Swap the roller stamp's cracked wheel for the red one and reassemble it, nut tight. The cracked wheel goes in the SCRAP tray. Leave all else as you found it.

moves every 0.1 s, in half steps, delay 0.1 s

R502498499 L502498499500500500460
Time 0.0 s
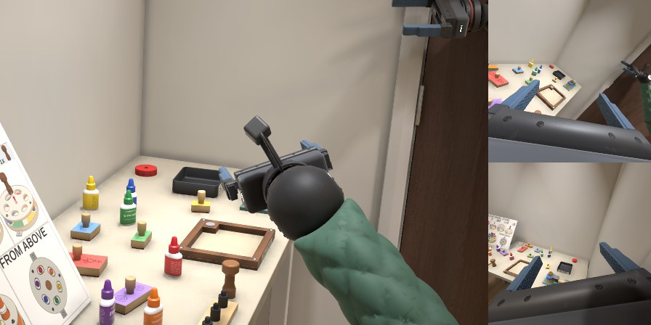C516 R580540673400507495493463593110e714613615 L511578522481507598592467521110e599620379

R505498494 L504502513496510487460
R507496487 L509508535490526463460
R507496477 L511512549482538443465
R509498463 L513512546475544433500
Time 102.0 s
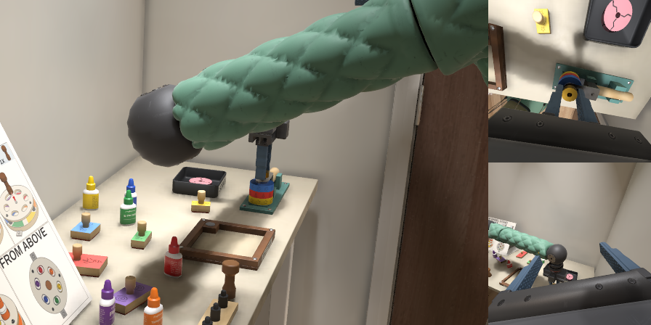C516 R559540662400507495493463593110e694626631 L516625650500600500532500595026e478569530

L501498496500616500500
L501498496500614500500
L499498498500612500500
L499498498500616500500
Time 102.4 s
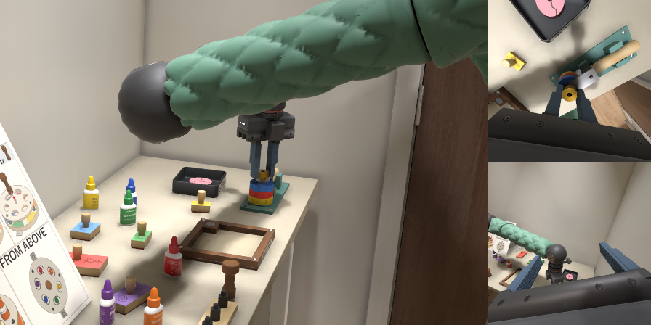C516 R559540662400507495493464593110e694626631 L516625650500600500591500542026e474561531

L499498498500616500500
L499498498500616500500
L499498498500614500500
L501498497500614500500
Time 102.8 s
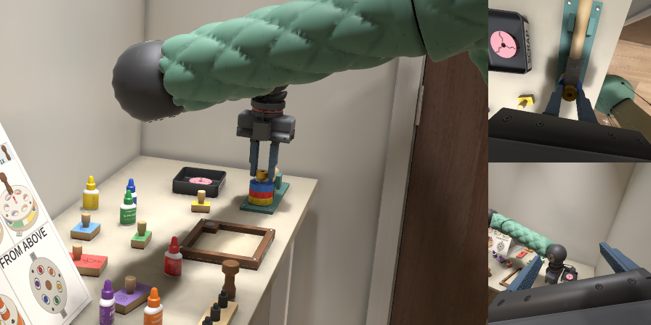C516 R559540662400507495493463593110e694626631 L516625650500600500593500463026e472554533

L501498496500612500500
L501498496500612500500
L499498496500614500500
L499498498500616500500
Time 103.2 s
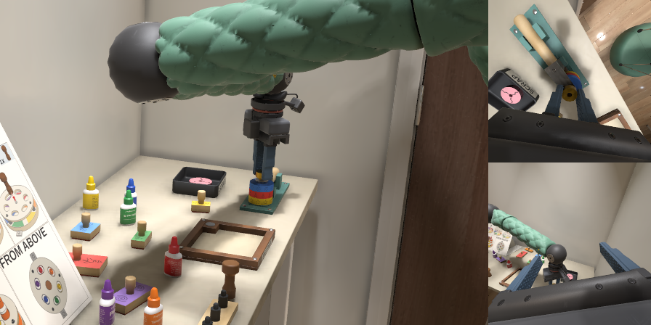C516 R559540662400507495493464593110e694626631 L516625650500600500539500408026e470548534

L499498498500616500500
L499498498500614500500
L501498497500614500500
L501498497500616500500
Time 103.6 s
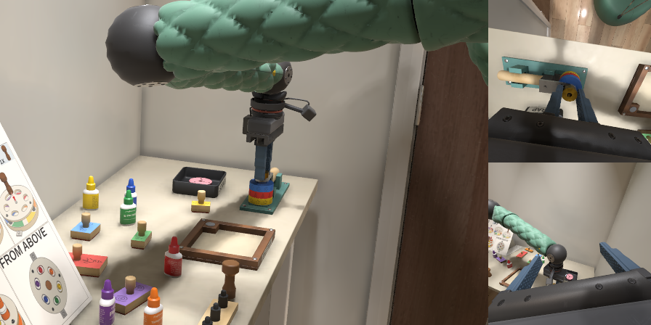C516 R559540662400507495493463593110e694626631 L516625650500600500460500408026e469542536

L501498497500614500500
L501498497500616500500
L501498497500614500500e502476518
L501498497500590500500
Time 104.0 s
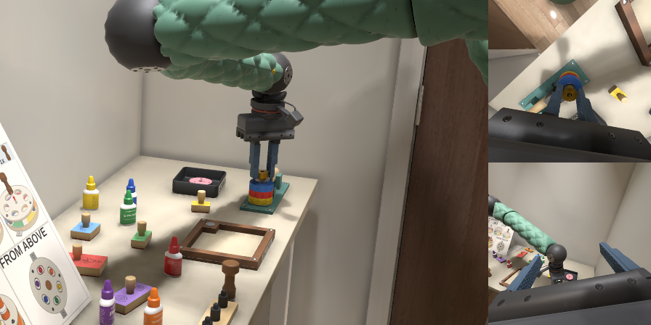C516 R559540662400507495493463593110e694626631 L516625650500600500406500466026e468537538

L501498497500546500500
hold
hold
L501498497500500500512
hold
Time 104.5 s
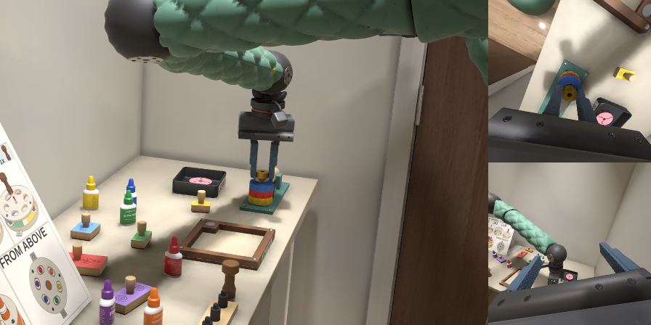C516 R559540662400507495493464593110e694626631 L516625650500600500400500496026e468534539

hold
hold
L499496498500492500500
L499496498500456500500
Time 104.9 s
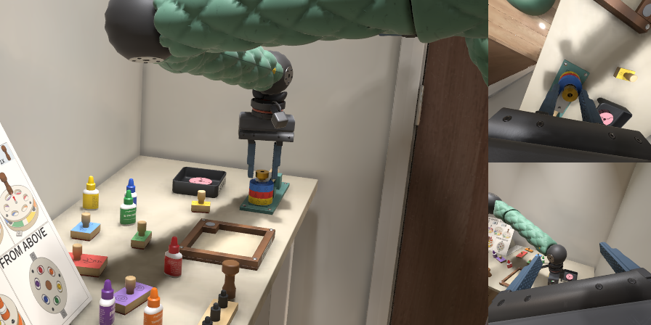C516 R559540662400507495493464593110e694626631 L516625650500600500400500496038e468534539

L499498498500414500500
L501498496500392500500
L501496497500386500500
L501496497500386500500
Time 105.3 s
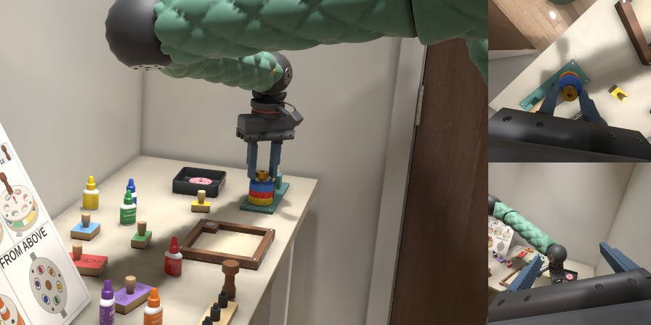C516 R559540662400507495493464593110e694626631 L516625650500600500414500449038e468537538

L499498498500386500500
L499498496501386502500
L501498497501386502500
L501496497500386500500
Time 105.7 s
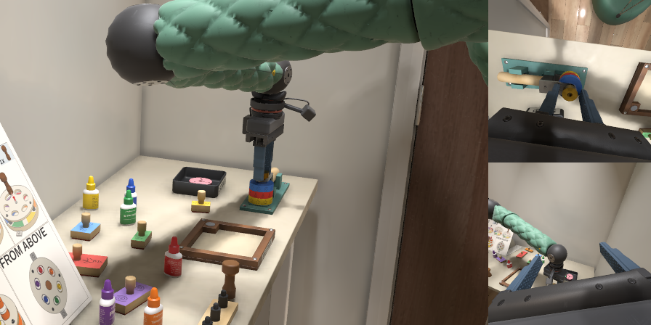C516 R559540662400507495493463593110e694626631 L516625650500600500477500403038e469542536

L499496498502388499500
L499498496500386500500
L501498496500386500500
L501498497500386500500
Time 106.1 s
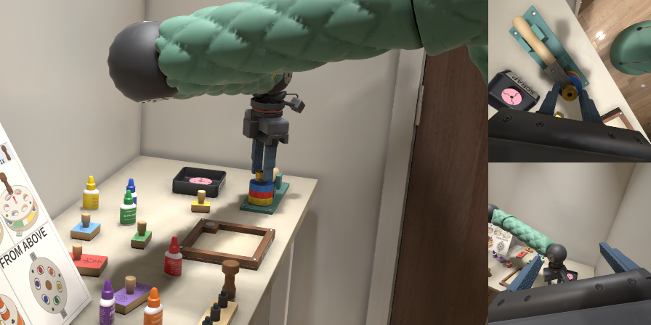C516 R559540662400507495493463593110e694626631 L516625650500600500554500416038e470548534

L501498497500386500500
L499498498501386502500e513530502
L499498498501384502500
L501498497500386500500
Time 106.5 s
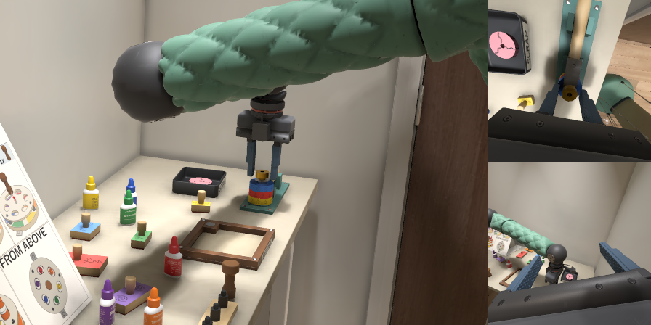C516 R559540662400507495493463593110e694626631 L516625650500600500598500481038e472555532

L501498497500386500500
L501498497500386500500
L499496498500386500500
L501496497500386500500
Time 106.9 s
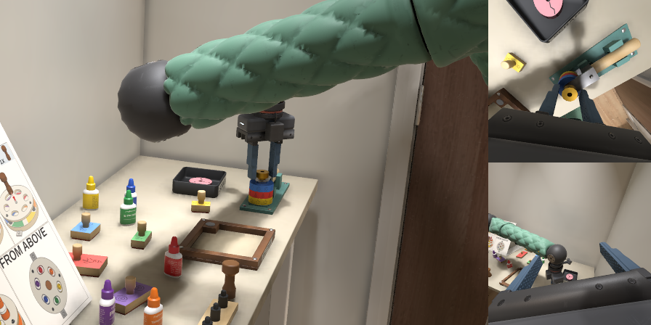C516 R559540662400507495493464593110e694626631 L516625650500600500582500558038e475562531

L501496497500384500500
L501498497500386500500
L499498498500388500500
L499498498498386501500
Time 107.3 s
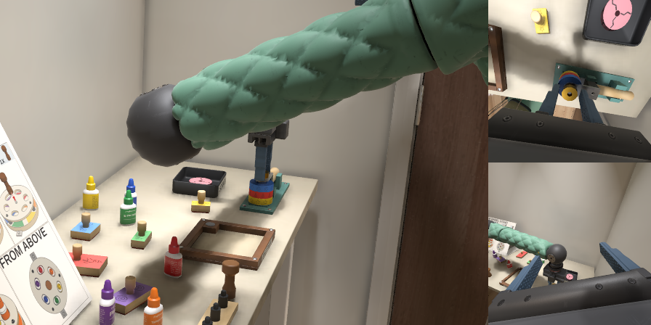C516 R559540662400507495493464593110e694626631 L516625650500600500515500599038e478570529

L499498498499394503500
L501498497501432502500
hold
hold
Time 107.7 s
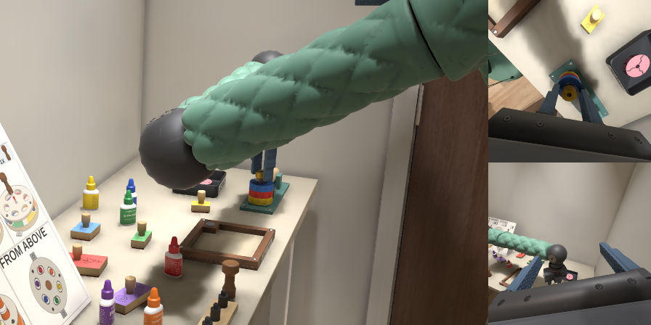C516 R559540662400507495493464593110e694626631 L516625650500600500448500586038e483577529

L501498496500500500500
hold
hold
L499496498500500500462
hold
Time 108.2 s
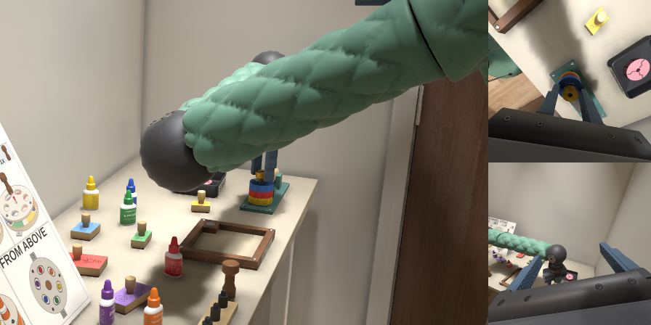C516 R559540662400507495493464593110e694626631 L516625650500600500446500584038e483578528

hold
hold
L501498497500508500500
L501498497500546500500
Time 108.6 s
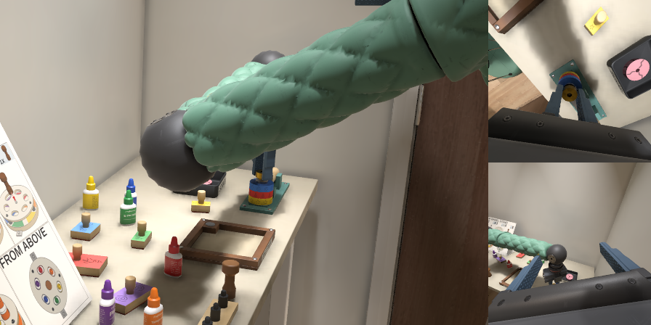C516 R559540662400507495493464593110e694626631 L516625650500600500446500584026e483578529

L501498497500586500500
L501498497500608500500
L501498497500614500500
L501498497500614500500
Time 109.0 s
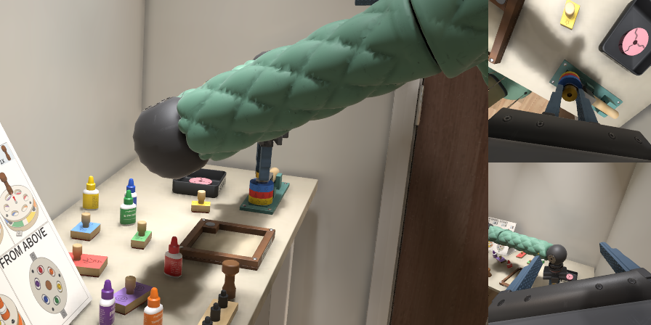C516 R559540662400507495493463593110e694626631 L516625650499600500493500600026e480572529

L499498498499614498500
L499498498499612498500
L501498497500616500500
L501498497502614499500
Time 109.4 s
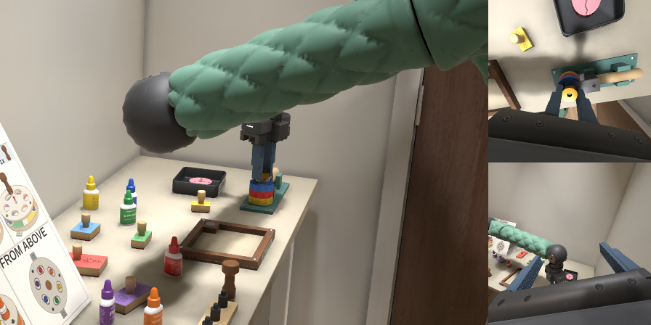C516 R559540662400507495493463593110e694626631 L516625650500600500567500574026e476564531

L501498497500612500500
L501498496500612500500
L501498497500614500500
L499498496499614498500
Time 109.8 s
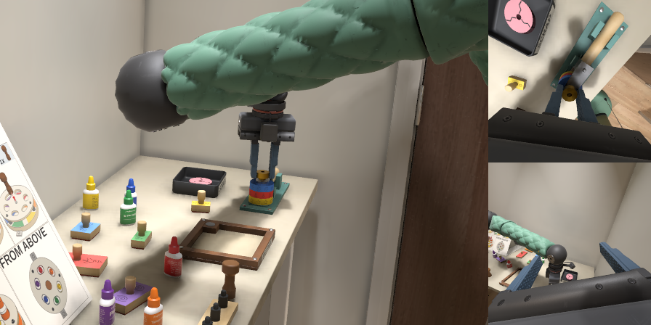C516 R559540662400507495493464593110e694626631 L516625650500600500600500502026e473556532

L499498498500612500500
L499498496500612500500
L499498498500614500500
L499498498500614500500
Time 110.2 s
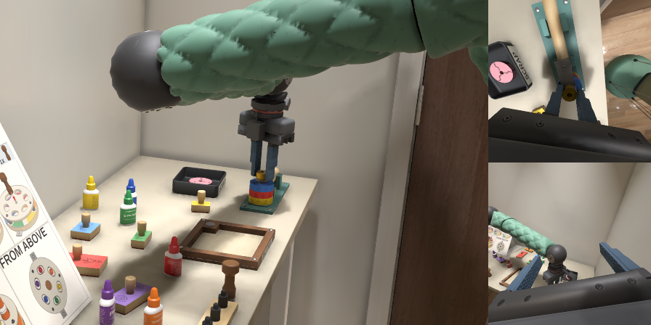C516 R559540662400507495493463593110e694626631 L516625650500600500571500430026e471550534

L499498498500614500500
L501498497500614500500
L499498498500614500500
L501498497500616500500e497468518
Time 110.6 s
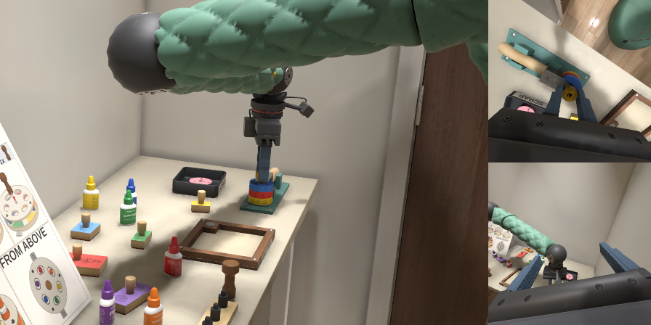C516 R559540662400507495493463593110e694626631 L516625650500600500499500400026e469544536

L499498498500616500500
L499498498500614500500
L501498497500612500500
L501498497500614500500
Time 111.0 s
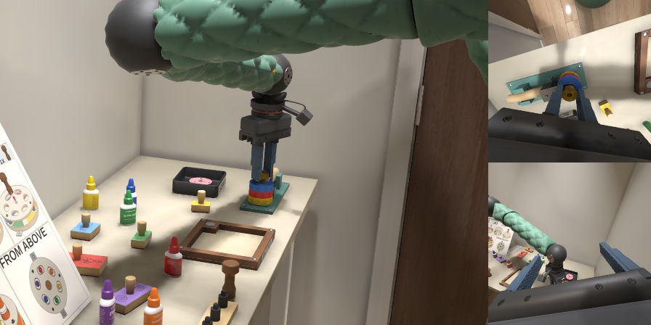C516 R559540662400507495493463593110e694626631 L516625650500600500427500432026e468538537

L501498497500608500500
L501498497500568500500
L501498497500530500500
hold
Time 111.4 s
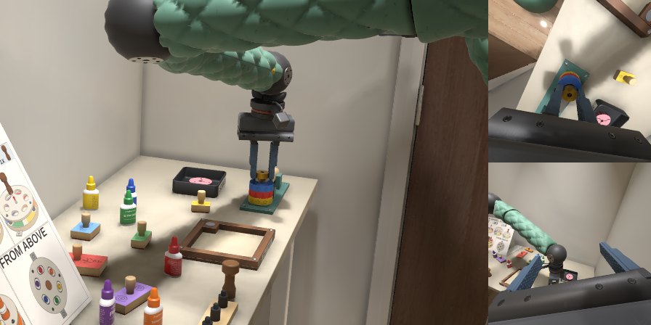C516 R559540662400507495493463593110e694626631 L516625650500600500400500494026e468534539

hold
L501498497500500500512
hold
hold
hold
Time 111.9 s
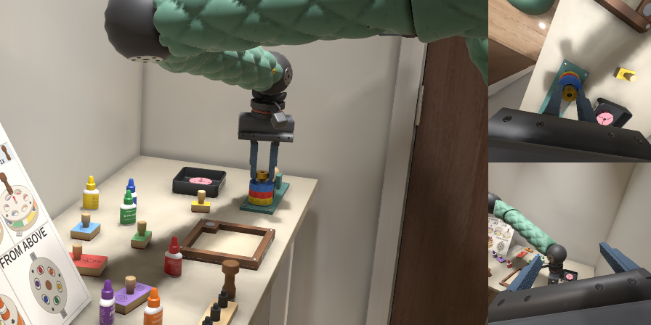C516 R559540662400507495493463593110e694626631 L516625650500600500400500496027e468534539

L499496498500492500500
L499496498500456500500
L499496498500416500500
L501498496500396500500
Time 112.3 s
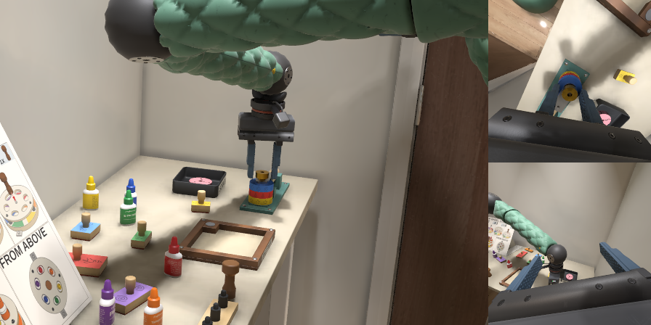C516 R559540662400507495493464593110e694626631 L516625650500600500401500484038e468534539

L501496496500390500500
L501498497500390500500
L501498497500388500500
L499498498500390500500
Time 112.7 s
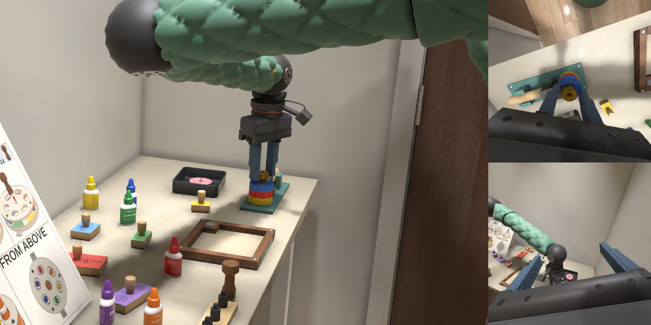C516 R559540662400507495493463593110e694626631 L516625650500600500439500420038e469539537

L499498498500388500500
L499498498500388500500
L501496497501388502500
L501498496500388500500
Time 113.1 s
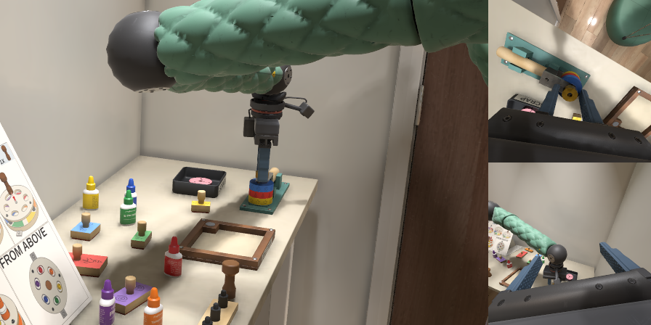C516 R559540662400507495493464593110e694626631 L516625650500600500513500401038e469545535

L501496497500390500500
L499498496500390500500
L501496497501390502500
L501498497500390500500e511528501
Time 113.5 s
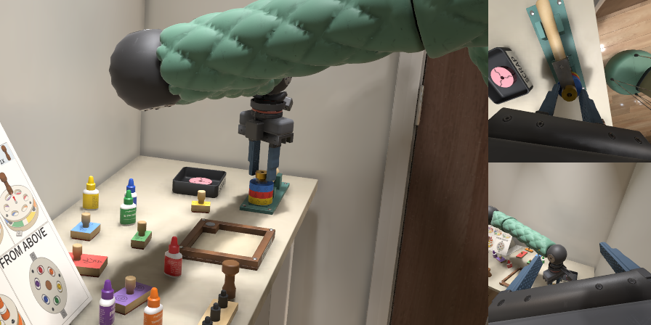C516 R559540662400507495493463593110e694626631 L516625650500600500580500439038e471551534

L501498497500390500500
L499498498500388500500
L501498497500390500500
L499496498501388502500
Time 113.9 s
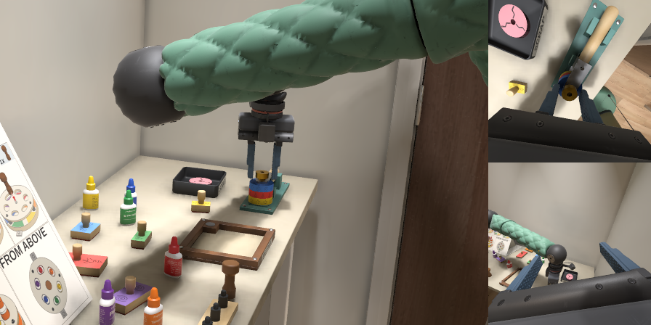C516 R559540662400507495493464593110e694626631 L516625650500600500599500513038e473557532

L501498496500388500500
L501498497500390500500
L501498497500390500500
L500498500500390500500
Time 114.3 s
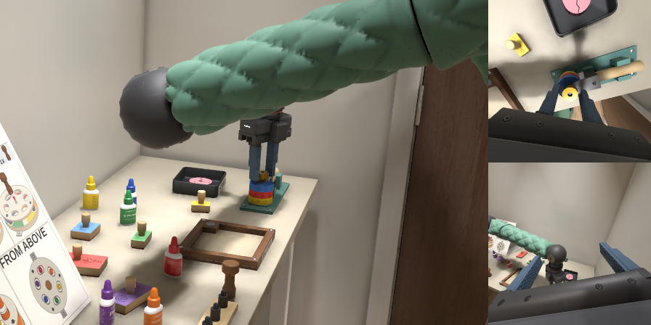C516 R559540662400507495493463593110e694626631 L516625650500600500561500580038e475564530

L499496498500396500500
L501498497500434500500
hold
L499498498500496500500
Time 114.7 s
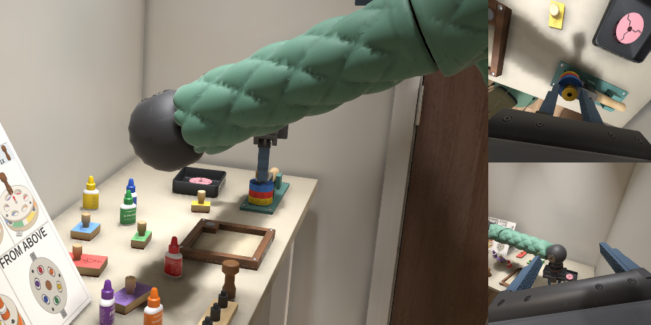C516 R559540662400507495493464593110e694626631 L516625650500600500498500600038e479571529

hold
L499496496500500500462
hold
hold
